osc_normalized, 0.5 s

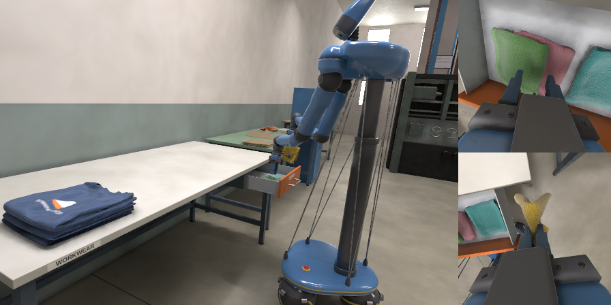R 440 -470 897, 13 0 -99, 1 -100 0, 11. L 429 -98 749, 0 24 -97, 0 -97 -24, 46. Base. Camera -183 1731 1266, 46 -86 -20, -87 -48 7

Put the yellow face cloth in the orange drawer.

[0.000, 0.000, 0.000, 0.000, 0.000, 0.000, 0.87, -0.023, 0.160, 0.431, -0.108, -0.033, -0.047, 0.02, 0.000, 0.000, 0.000]
